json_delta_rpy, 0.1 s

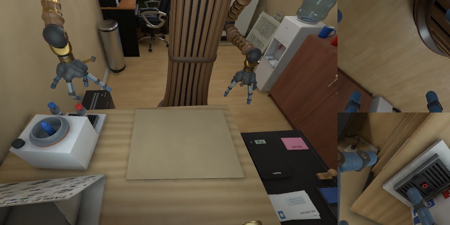R 385 -659 915, 1 0 -100, 100 -6 1, 80, tips 0 -50 179, 146 0 158, 0 50 179, -146 0 158. L 200 322 752, 0 11 -99, 20 -97 -10, 195, tips 0 110 179, 110 0 179, 0 -110 179, -110 0 179. Base. Camera 1029 -240 1492, -65 5 -76, 3 100 4

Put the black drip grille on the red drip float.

{"done": true}
